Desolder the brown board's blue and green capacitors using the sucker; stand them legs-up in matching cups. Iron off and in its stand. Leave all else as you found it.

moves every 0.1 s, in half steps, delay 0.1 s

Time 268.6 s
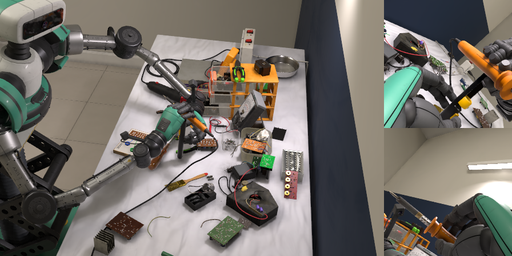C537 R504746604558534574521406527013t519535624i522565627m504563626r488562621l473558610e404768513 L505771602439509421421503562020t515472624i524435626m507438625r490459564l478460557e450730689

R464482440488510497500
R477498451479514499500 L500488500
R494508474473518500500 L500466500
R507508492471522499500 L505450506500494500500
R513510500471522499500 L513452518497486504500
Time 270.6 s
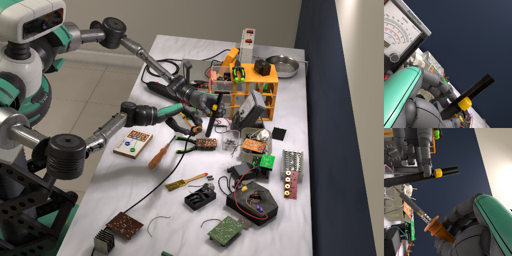C537 R514756592578554468558458570013t520536623i521565627m504563626r488560621l473558610e432719513 L530762625515495401403481486020t514471624i524436625m507437625r490459564l478460557e433733712

R526530527478518500500 L504516503
R525534534484514499500
R520532541491506500500e520514564
R512522534
R504510518
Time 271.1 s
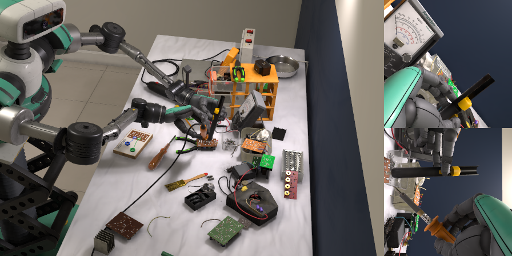C537 R520764599572546448567470568013t520536623i521565627m504563626r488560621l473558610e439723531 L532766626519495402404480482020t514471624i524436625m507437625r490459564l478460557e432737711

hold
hold
L500498500
R501502497t499519492 L497498499
R503508492 L496498497
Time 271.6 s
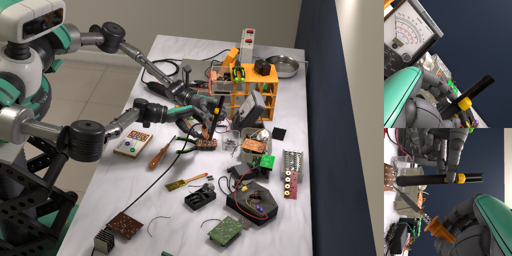C537 R521765601573546449567470568013t520536623i521565627m504563626r488560621l473558610e440723533 L532766626519495402404480482020t514471624i524436625m507437625r490459564l478460557e432737711

R504512489 L494500496
R503512492 L493500495
R501510497t499520492 L493500495
R499506503 L493498495
R499502503
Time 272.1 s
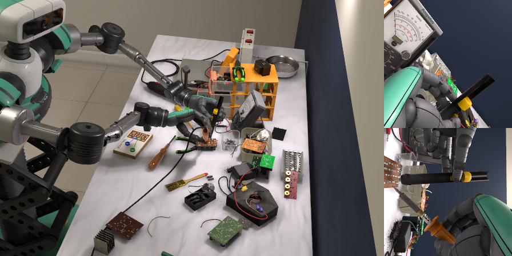C537 R522768599573546449567470568013t520536623i521565627m504562626r488560621l473558610e439725532 L530766625519495402404480482020t514471624i524436625m507437625r490459564l478460557e432738711

R498500501
L499500498
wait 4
L498498501
hold
Rt498520492 L497498499
L497498499
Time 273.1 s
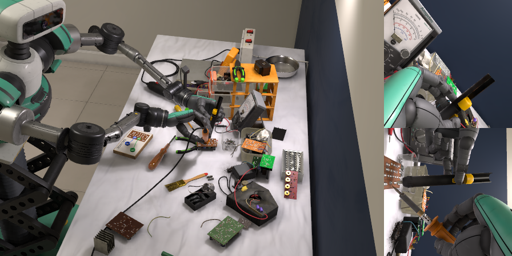C537 R522769600573546449567470568013t520536623i521565627m504562626r488560621l473558610e439725533 L530766624519495402404480482020t514471624i524436625m507437625r490459564l478460557e431738712

hold
hold
R500500500
R501500502
R501500502
R501500502
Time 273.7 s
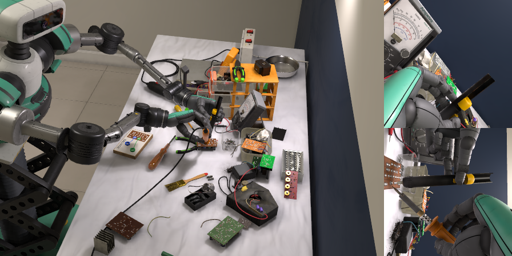C537 R522769600573546449567470568013t519536624i521565627m504562626r488560621l473558610e439725533 L529766624519495402404480482020t514471624i524436625m507437625r490459564l478460557e431738712

hold
R501500502
hold
R500500500
hold
R498500501 L497500499
R498500501
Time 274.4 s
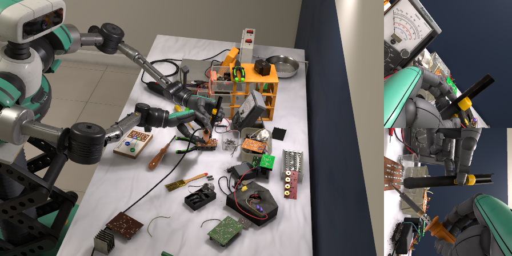C537 R522769600573546449567470568013t519536623i521565627m504562626r488560621l473558610e439726533 L529766624519495402404480482020t514471624i524436625m507437625r490459564l478460557e431738712

L498502501
R500500500 L498502501
hold
L498500501
Rt497519492r501497499 L498500501
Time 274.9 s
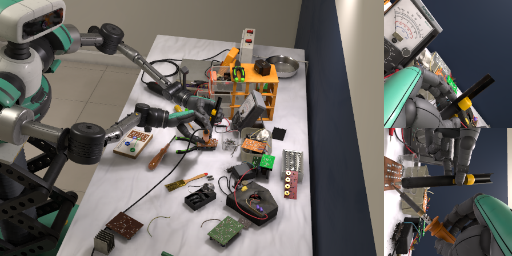C537 R522769600573546449567470568013t519536623i521565627m504562626r488560621l473558610e439726533 L529766624519495402404480482020t514471624i524436625m507437625r490459564l478460557e431739712

hold
L500500500
hold
hold
hold
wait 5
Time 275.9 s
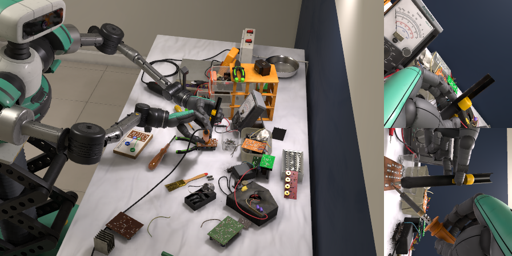C537 R522769600573546449567470568013t519535623i521565626m504562626r488559621l473558610e439726533 L529766624519495402404480482020t514471624i524436625m507437625r490459564l478460557e431739712

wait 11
L500500500
L500502500
hold
hold
R498500501
hold
Lt502495499i499503499m500503499r500500499
R500500500 Lt502493498i499504499r500500498l501500498
Lm499504498r500500497
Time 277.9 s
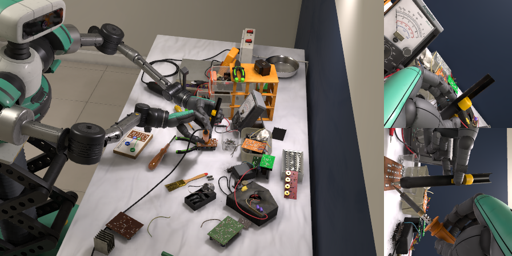C537 R522769600573546449567470568013t519535623i521565626m504562626r488559621l473558610e439726533 L529767624519495402404480482019t515471624i524436625m507438625r490459564l478460557e431739712

Lr500500497l500500498
Lr500500497l500500498
Rt498520492i499486496r500498499
hold
Lr499499499l500499499
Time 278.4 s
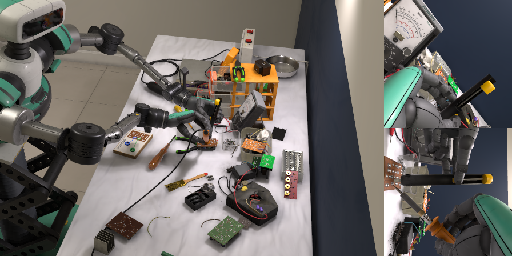C537 R522770600573546449567470568013t519536623i520565626m504562626r488559621l473558610e439726533 L529767624519495402404480482017t516470624i524437625m506439624r490459559l478459553e431739712

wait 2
R492478479
R483458459502500499500e489470450
R477446453511494499500e480464430 L499498498
R473450462519486502500
R475460476525480501500
R477472489528478502500
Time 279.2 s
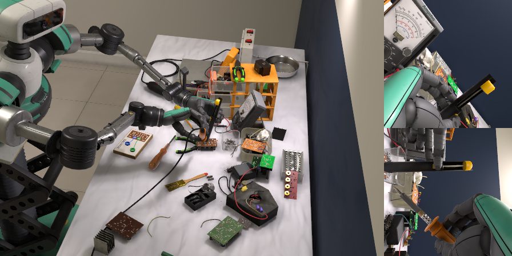C537 R517760592576550458562464569013t519536623i520565626m504562626r488559621l473558610e434720517 L529767624519495402404480482017t516470624i524437625m506439624r490459559l478459553e431739711

R480478494529478501500t499521491r500499500
R480478496529478501500 L501494502
R480482496529478501500 L504474503500502500500
R480480496529478501500t498520492r501497499e467508458 L505456502499506498500
R480482496529478501500e466512461 L492464488500518496500t500495499r500499499
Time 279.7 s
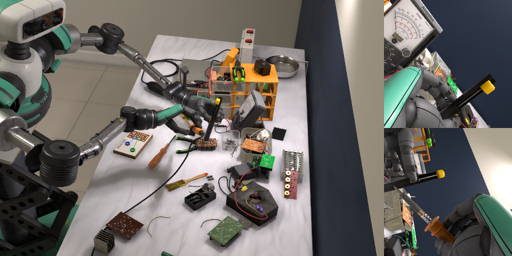C537 R513755592580558486550448569013t519536623i520565627m504563626r488560621l473558610e426722506 L529765624519495402404480483017t516470624i524437625m506439624r490459559l478459553e431738712

R481482498529478501500e465518464 L476484474503532492500
R481484498529478501500e465526468 L467496465502538490500
R481482498529478500500e465530473 L463502465502540490500
R481484498529478500500 L460504464502538490500
R481484498529478501500 L462502463502538490500
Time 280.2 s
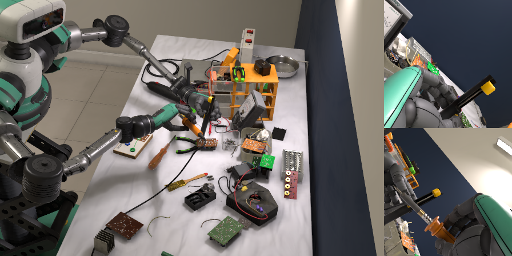C537 R508751593579559518538430561013t519536623i520565627m504562626r489559621l473558610e417727496 L523761618493495400401487508017t515470624i524437625m506439624r490458558l478459553e437728709

R483484497529478501500 L464504462502538490500
R483484497529478501500 L465502464502538490500
R482486500529478500500 L464504462504538489500
R482484500529478500500 L464504462502538490500
R482486500528478502500 L464508462502538490500e529498450
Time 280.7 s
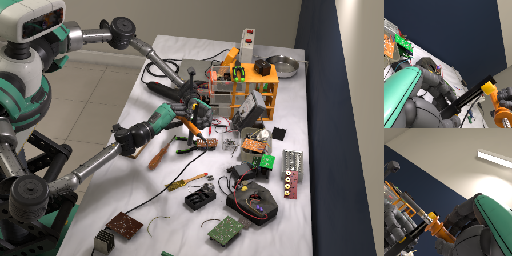C537 R503746594572551548528416547013t519536623i520565627m504562626r489559621l473558610e408742494 L512762609460499409409495540017t515470624i524437625m506439624r490458558l478459553e445727700

R485488496528480502500 L466516465502534490500e528504449
R485486496529480501500 L477530476501524493500
R485486496529480500500e469586570 L488544488
R491490500520488499500 L496538495499504498500
R499496503 L500522500
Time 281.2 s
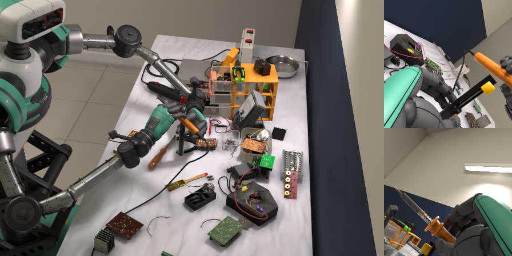C537 R498742594559537572522407529013t519536623i520565627m504562626r489559621l473558610e398768507 L505768602439503421421500561017t515470624i524437625m506439624r490458558l478459553e450730689

R512496516 L500508500500500500500
R524500531
R530500539
R530502539
R529502537 L500500500
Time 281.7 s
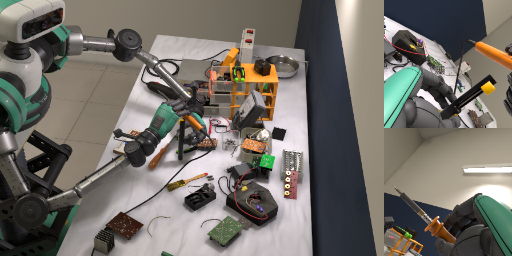C537 R502742599558534574522406526013t519536623i520565627m504562626r489559621l473558610e402770514 L504771602438503421421501562017t515470624i524437625m506439624r490458558l478459553e450732687

R527502534
R517498521 Lt499494499
R504498509
Rr500499499 Lm501502500
hold
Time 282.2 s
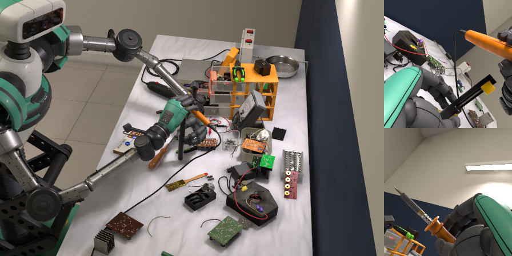C537 R507743606558534574522406526013t519536623i520565627m504562626r489559621l473558610e408770519 L505771602438503421421501562017t515470624i524437625m506439624r490458558l478459553e451732687

hold
R500500500
R498508496499498498500
R495524494
R494536492
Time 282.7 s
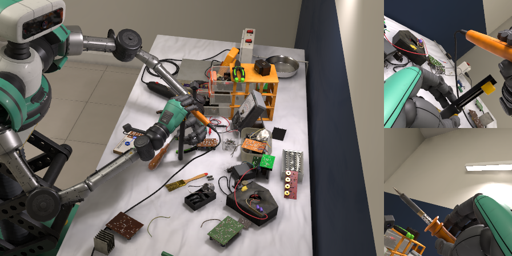C537 R507743606558534574521406527013t519536623i520565627m504562626r489560621l473558610e407770520 L505771602438503421421501562017t515470624i524437625m507438625r490458558l478459553e451732687

R496540497
R499542498
R500546500
R502548499
R503550501i500483495r500499500
